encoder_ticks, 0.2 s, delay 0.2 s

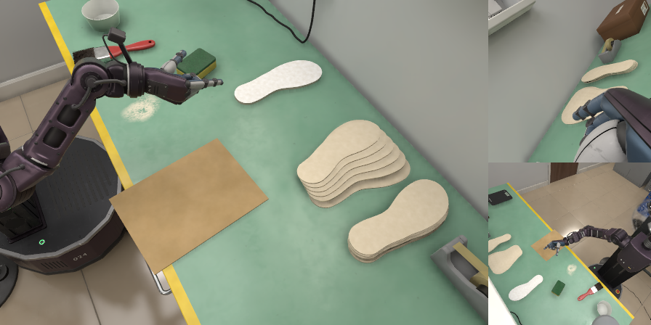R joints -10 49 27 128 23 -58 120, 480 -396 203, 91 35 -23, 33 -94 -14, 61, tips 13 -11 103, 13 89 104, 5 37 63, -9 34 56, -18 33 50. Torso joints 553. Camera 269 -912 729, 28 46 -84, 86 -50 2
1936,2600,2355,3507,2314,1388,3417,61,13,-11,103,13,89,104,5,37,63,-9,34,56,-18,33,50,553

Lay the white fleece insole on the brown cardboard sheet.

1926,2790,2177,3430,2142,1404,3678,61,13,-10,103,13,89,104,5,36,63,-9,34,55,-17,32,50,552
